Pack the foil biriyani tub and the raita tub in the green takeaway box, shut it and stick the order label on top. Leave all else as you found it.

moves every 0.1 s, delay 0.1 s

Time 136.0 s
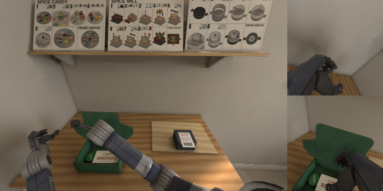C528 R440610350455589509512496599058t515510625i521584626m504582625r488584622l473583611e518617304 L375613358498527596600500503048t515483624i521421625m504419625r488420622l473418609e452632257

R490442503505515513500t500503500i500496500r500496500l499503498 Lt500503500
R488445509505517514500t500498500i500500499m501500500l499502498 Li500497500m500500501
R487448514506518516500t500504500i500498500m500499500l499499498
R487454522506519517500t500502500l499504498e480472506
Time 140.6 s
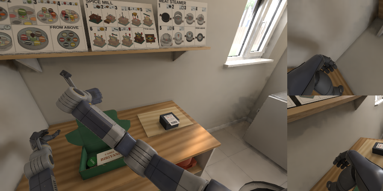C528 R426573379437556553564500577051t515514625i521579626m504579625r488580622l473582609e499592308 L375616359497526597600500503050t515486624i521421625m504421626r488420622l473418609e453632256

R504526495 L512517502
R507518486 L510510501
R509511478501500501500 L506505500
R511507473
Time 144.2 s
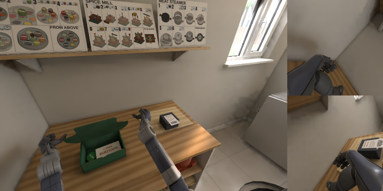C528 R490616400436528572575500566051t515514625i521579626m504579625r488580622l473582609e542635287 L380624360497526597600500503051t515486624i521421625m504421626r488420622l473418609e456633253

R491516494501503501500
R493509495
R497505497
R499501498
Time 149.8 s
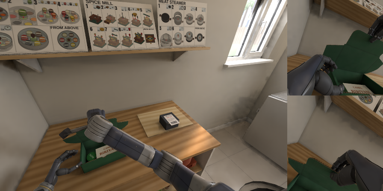C528 R436599358473589537462455581000t515539624i521554625m504554625r487554622l472553610e524611313 L412641339560535572557544431049t518484625i521420625m504421626r488420622l473418609e445641225

Ri499494498 Lt487507499
Rt501512496
Lt487508499
Lt487508499
Ri500495498 Lt486508499
R501500499
R501501498502501501500 Lt486508499
R502501497505501502500 Lt485508498
R502502496508500504500 Lt485509498
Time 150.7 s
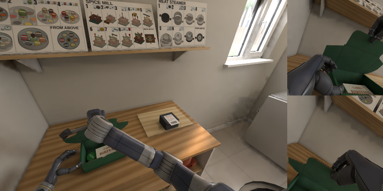C528 R436599357472588539463453580000t515539624i521553625m504554625r487554621l472553609e525613312 L412641339560535572557544431049t516485624i521420625m504421626r488420622l473418609e445641225

R503504495511500506500
R504505494514501506500e516518488
R503505494515501507500e517518487
R502505496515501507500 Lt485509498
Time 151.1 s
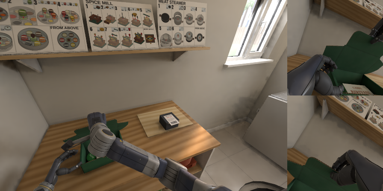C528 R436600356466579552466439571000t515539624i521553625m504554625r487554621l472553610e530618308 L412641339560535572557544431049t516485624i521420625m504421626r488420622l473418609e444641225

R502506497515501507500 Lt485510498
R501507499515500507500
R500508501514500508500 Lt485510498
R499510504514501508500
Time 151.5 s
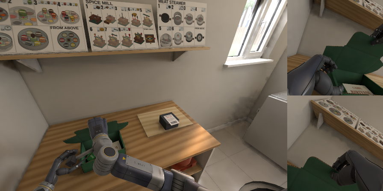C528 R437601355459561568473421555000t515539624i521553625m504554625r487554621l472555610e536626302 L412641339560535572557544431049t515485624i521420625m504421626r488420622l473418609e444641225

R497512508514501507500
R495514511514501507500m500499500l502494498 Lt485511499
R494517514512501507500
R492519518510501506500 Lt486512499
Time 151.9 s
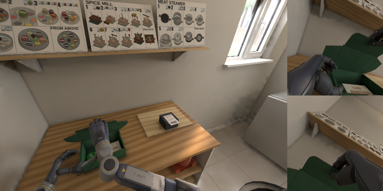C528 R435602357453539579483408535000t515540624i521554625m504554625r487554622l471557611e539630297 L412641339560535572557544431049t514484624i521420625m504421626r488420622l473418609e444641226

R490518521509501505500t500509497m501497499l502493498
R490515520507501504500 Lt487513498
R491513519506500504500
R492512518505500503500
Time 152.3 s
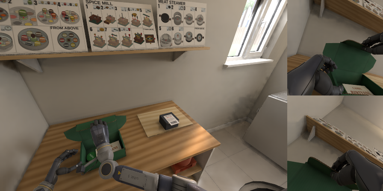C528 R432607364452524584489403521000t515540624i521554625m504555626r487554622l472552609e537627300 L412640339560535572557544431050t515485625i521420625m504421626r488420622l473418609e444641225

R492511517503500502500t501511496m500496498l501498499
R492510516502500502500
R493510514
R495508510501500501500
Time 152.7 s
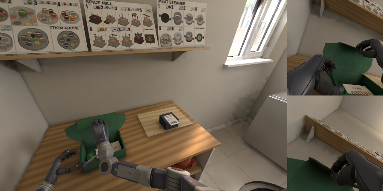C528 R429611371451516585493401515000t515540624i521554625m504555626r487554622l472551609e532623305 L412640339560535572557544431050t515485625i521420625m504421626r488420622l473418609e444641225

R497506506 Lt486512497
R498504503
R499502502l500501500
hold
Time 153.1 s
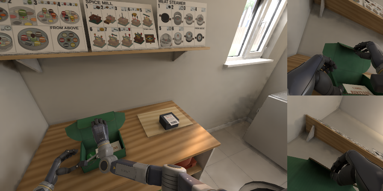C528 R428613374450514586494401513000t515540624i521554625m504555626r487554622l473550609e529621306 L412640339560535572557544431050t515486624i521420625m504421626r488420622l473418609e444641225

hold
R501500498498500499500 Lt486511498
R503497494497500499500 Lt486510498
R505493489496500498500
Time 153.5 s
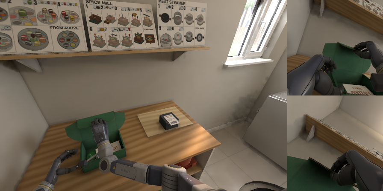C528 R428612374450515585493401514000t515540624i521554625m504555626r487554622l472551609e530621306 L412640339560535572557544431051t515486624i521420625m504421626r488420622l473418609e444641225

R507488485494501497500 Lt487509498
R508485484491501497500 Lt487508498
R508485485490500496500t501509497i500496499m500497499r500499500
R506487488492500497500t500503499i500499500m500499500 Lt487507498
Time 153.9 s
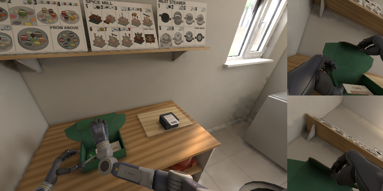C528 R431608368452525584490403523000t515540624i521554625m504555625r487554622l472552609e535626301 L412641339560535572557544431050t515485623i521420625m504421626r488420622l473418609e444641225

R504491493495500498500t500499500i500501500m500501500r500501500l500501500
R502495497t500498500i500503500m500503500r500502500l500501500 Lt487506498
R501498499499500500500t500497500i500504500m500504500r500504500l500502500 Lt487505499
R501499499t500496500i500505500m500505500r500505500l499503500 Lt487504499
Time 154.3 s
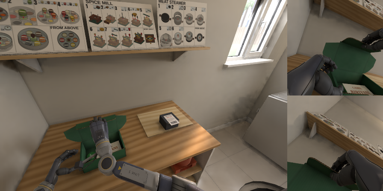C528 R433604364453534581486406531003t515538624i521555625m504556626r487555622l473553609e537628299 L413641339560535572557544431050t515485623i521420625m504421626r488420622l473418609e444641225

R500499497t500488500i500512500m500512500r500511500l500514500
R501498495t500481500i500519500m500516499r501515500l500522500 Lt487504499
R503496493t500481500i500518500m500514499r500519500l500523500
R505493490499500499500i500512500m500512500l500513500
